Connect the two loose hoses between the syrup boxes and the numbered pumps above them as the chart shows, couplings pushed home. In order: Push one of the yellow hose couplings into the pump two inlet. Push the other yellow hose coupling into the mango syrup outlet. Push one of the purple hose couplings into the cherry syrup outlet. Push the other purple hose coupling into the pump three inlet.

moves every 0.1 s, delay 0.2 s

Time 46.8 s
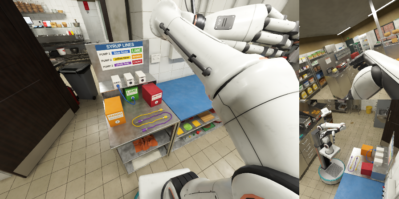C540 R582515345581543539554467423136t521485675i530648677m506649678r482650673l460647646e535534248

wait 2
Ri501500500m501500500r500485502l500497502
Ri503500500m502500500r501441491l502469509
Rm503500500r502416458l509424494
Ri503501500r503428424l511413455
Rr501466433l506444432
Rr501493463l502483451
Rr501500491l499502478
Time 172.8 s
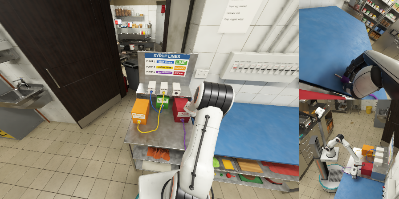C540 R609693378503600508595500469013t521549676i534586678m508582677r486558581l469559573e550552314

R477461492507497496500m500490496r499502499
R470457491510498494500
R465458493512498493500
R464460497513497493500
R464462501512497495500
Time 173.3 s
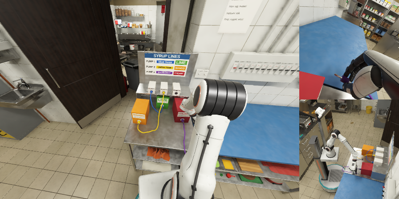C540 R598674376510598520596496472013t521549676i534586678m509582677r485561579l469559572e542542299

R464464508507497498500
R463465515503497501500
R464468524498497504500
R466472530493496506500
R467475536488496507500
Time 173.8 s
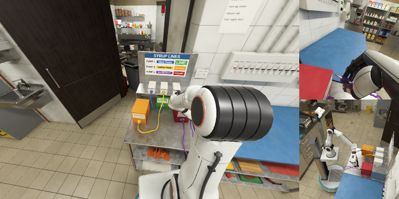C540 R579654382514593535597494476013t521549676i534586678m509582677r485561579l469559572e533535281

R468479539485496507500
R470483542486496506500
R473487544489496504500
R482492538493497503500
R491496529498498502500
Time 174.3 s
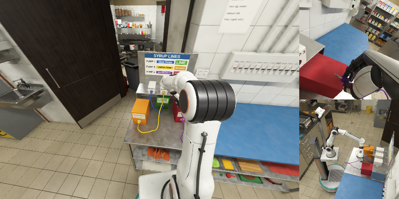C540 R562642401503599514598499483013t521549676i534586678m509582677r485561579l469559572e530539295

R498498516
R500498505
hold
hold
R500500499
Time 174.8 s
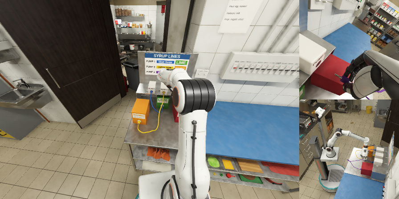C540 R558641411501600510599500485013t521549676i534586678m509582677r485561579l469559572e529545307

R500500500
R501499507
R503497516499501500500
R504497523498502500500
R504497526498502500500
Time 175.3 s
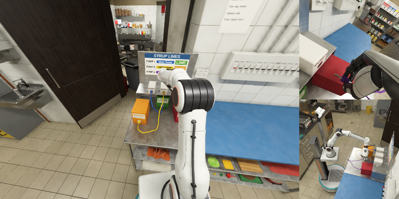C540 R558641414501600510599500485013t521549676i534586678m509582677r485561579l469559572e529546308

R504498524498502500500
R504498520
R502499512500501500500
R501499504
hold
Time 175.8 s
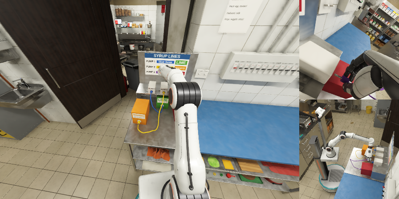C540 R560640426501600506598500481013t521549676i534586678m509582677r485561579l469559572e529556321

hold
hold
hold
R500498499
hold
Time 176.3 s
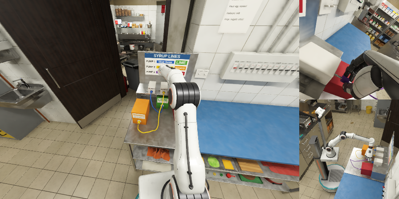C540 R560640427501600506598500481013t521549676i534586678m509582677r485561579l469559572e529557322

hold
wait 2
R500500501
R500500503
R501499504
R501499504
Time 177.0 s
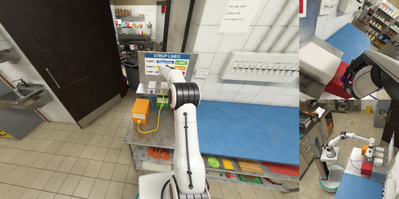C540 R560640427501600506598500481013t521549676i534586678m509582677r485561579l469559572e529557322

R501499504
R501499503
hold
hold
hold
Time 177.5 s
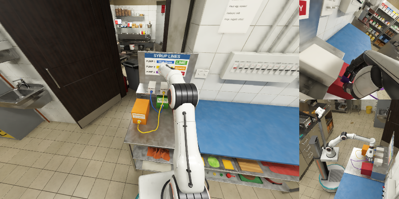C540 R560640430502600506598500481013t521549676i534586678m509582677r485561579l469559572e529559324

hold
hold
R500499502t503526491i498487496m499488495
R500499505t504530489i497485495m499486494
R501499507
R502499507500499501500t504531488
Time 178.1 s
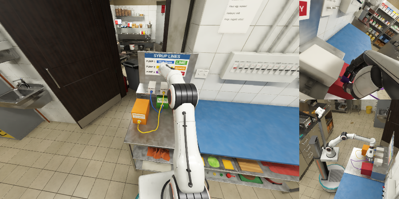C540 R560640430501600506598500481013t521550676i534586678m509582678r485561579l469559572e529560325

R504499507501499509500i498484495
R506499506503500519500
R508499506504500524500
R508500506504499525500
R507501506504499526500
